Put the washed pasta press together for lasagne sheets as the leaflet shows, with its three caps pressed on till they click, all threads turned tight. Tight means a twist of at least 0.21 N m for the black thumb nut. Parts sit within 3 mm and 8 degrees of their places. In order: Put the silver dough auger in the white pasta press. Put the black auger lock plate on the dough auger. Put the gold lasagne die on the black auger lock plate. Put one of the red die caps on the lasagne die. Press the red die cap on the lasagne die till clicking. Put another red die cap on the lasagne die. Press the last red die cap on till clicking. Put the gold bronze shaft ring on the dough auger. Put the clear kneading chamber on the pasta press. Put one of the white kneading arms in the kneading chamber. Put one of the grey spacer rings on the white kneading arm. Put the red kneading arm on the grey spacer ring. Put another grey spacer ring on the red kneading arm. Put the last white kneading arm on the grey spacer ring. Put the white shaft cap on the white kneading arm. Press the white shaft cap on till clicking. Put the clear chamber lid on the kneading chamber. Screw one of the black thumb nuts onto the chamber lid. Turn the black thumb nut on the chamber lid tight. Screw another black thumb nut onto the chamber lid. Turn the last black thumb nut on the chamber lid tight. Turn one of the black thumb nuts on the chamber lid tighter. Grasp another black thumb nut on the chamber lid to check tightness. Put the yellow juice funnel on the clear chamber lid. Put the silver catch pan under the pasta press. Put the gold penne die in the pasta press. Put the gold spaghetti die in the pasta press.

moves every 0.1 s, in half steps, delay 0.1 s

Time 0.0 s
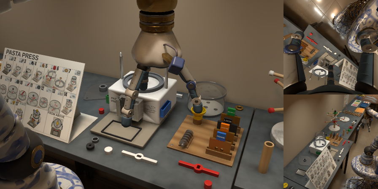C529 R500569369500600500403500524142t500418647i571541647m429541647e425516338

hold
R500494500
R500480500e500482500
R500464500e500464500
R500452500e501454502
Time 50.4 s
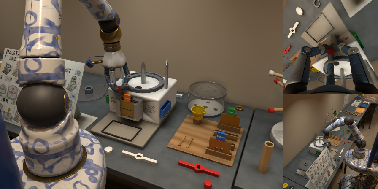C529 R471620486506600494514505599016t500485645i513508645m484509645e438506433

hold
R502506499
R502516499498500501500
R502522499
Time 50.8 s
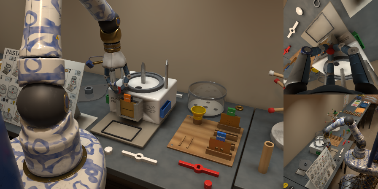C529 R471621486506600494514505599016t500485645i513507645m484508645e438507433

R501524502497500500500
R500522500
R500518500
hold
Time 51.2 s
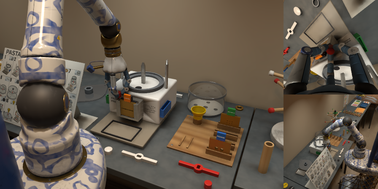C529 R471626486506600492514507599016t500485645i513507645m484508645e439509437

R500502500
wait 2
Rt500510496i488493494m513493494
Rt500501500i499500500m501500500
Rt500499500i501500500m499500500
Rt500499499i501500499m499501499
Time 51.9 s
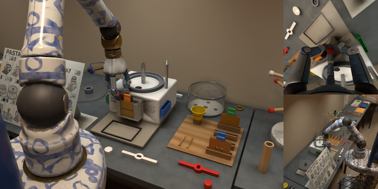C529 R471627486506600492514507599018t500484646i514508646m483509646e439509437

Rt500498499i501500499m499501499
R500498500t500498499i502501499m499501499
R500492500t500496500i503502500m497502500
R502484499t500500501i500500501m501500501
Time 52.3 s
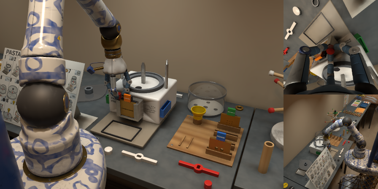C529 R471626486506600492514507599023t500481645i516509645m481510645e439509437

R503478498505500504500
R504476499510502507500t500503501i498499501m503499501
R504482499510502507500t500504500i497498500m504498500
R502492499506500505500t500504500i496498500m504498500
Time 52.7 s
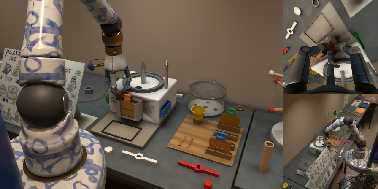C529 R471622486503600496514504599023t500481646i516509646m482510647e440507433

R497498500504500505500t500504500i496498500m504497500
R500500500502500503500t500504500i496498500m504498500
Rt500504500i496498500m504497500
Rt500504500i496498500m505497500
